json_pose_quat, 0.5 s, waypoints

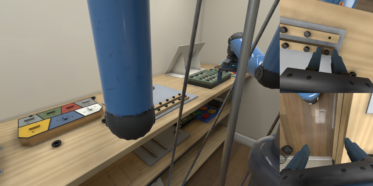R 456 -353 88, 0 0 -100, 74 67 0, 94. L 373 177 42, 0 0 -100, -50 87 0, 30. Base. Camera -189 230 364, 92 -13 -38, -16 -98 -6
{"right": {"position": [0.456, -0.353, 0.088], "rotation": [0.001, -0.406, -0.914, -0.001], "gripper": 0.094}, "left": {"position": [0.373, 0.177, 0.042], "rotation": [0.001, -0.258, 0.966, -0.001], "gripper": 0.030}, "base": [0.000, 0.000, 0.000]}

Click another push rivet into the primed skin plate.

{"left": {"position": [0.373, 0.177, 0.038], "gripper": 0.000}}
